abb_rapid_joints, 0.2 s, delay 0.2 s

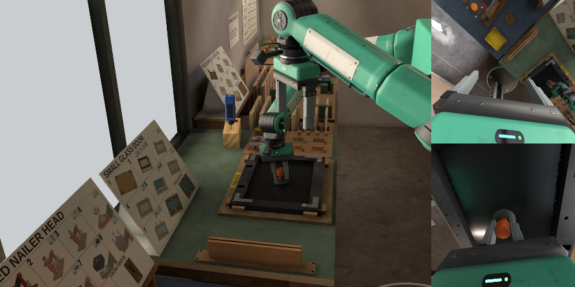R joints 80 24 -111 88 -91 69 -26, 552 -94 32, -15 -1 -99, 99 1 -15, 29. L joints 119 74 -92 111 -72 111 -106, 462 421 466, -1 0 -100, 56 -83 0, 110. Torso joints 726. Base. Camera 379 1363 821, 25 -88 -41, -97 -25 -6
T_ROB_R: MoveAbsJ [79.6,23.8,-110.9,87.6,-91.1,68.9,-26.2], vmax, fine, tool0;
T_ROB_R: g_MoveTo 29.0;
T_ROB_L: MoveAbsJ [118.7,73.6,-91.6,110.8,-72.1,111.3,-105.7], vmax, fine, tool0;
T_ROB_L: g_MoveTo 110.0;
Set_torso [725.9];
Set_base [0.0,0.0,0.0];

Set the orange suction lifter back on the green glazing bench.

T_ROB_R: MoveAbsJ [77.7,21.5,-109.0,79.9,-82.5,74.7,-34.0], vmax, fine, tool0;
T_ROB_R: g_MoveTo 0.4;
T_ROB_L: MoveAbsJ [118.8,73.5,-91.6,110.7,-72.1,111.3,-105.7], vmax, fine, tool0;
